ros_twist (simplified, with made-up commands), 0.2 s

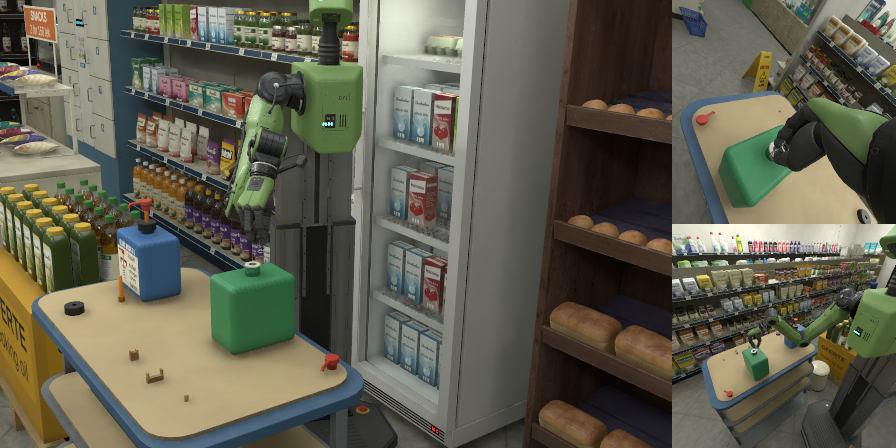R 546 -294 257, 4 4 -100, 80 -60 0, 8, tips 16 34 124, 24 55 126, 6 59 126, -10 43 56. Base. Camera 2186 -603 801, -92 27 -29, 28 96 2

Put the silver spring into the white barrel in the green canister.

twist: {linear: {x: 0.068, y: -0.078, z: 0.021}, angular: {x: -0.05, y: -0.02, z: -0.14}}
gripper: {position: 0.000}
thumb: {thumb_x: 0.000, thumb_y: 0.000, thumb_z: 0.000}
index: {index_x: 0.000, index_y: 0.000, index_z: 0.000}
middle: {middle_x: 0.000, middle_y: 0.000, middle_z: 0.000}
ring: {ring_x: 0.000, ring_y: 0.000, ring_z: 0.000}
cmd_vel: {linear: {x: 0.000, y: 0.000}, angular: {z: 0.00}}
